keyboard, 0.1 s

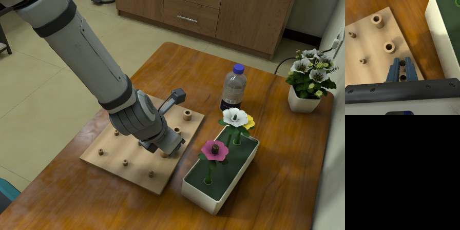R 27 600 482, 38 85 37, 69 0 -72, 12. Camera 631, 3 72 69, 100 -4 0

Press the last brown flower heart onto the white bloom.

> r5 x12
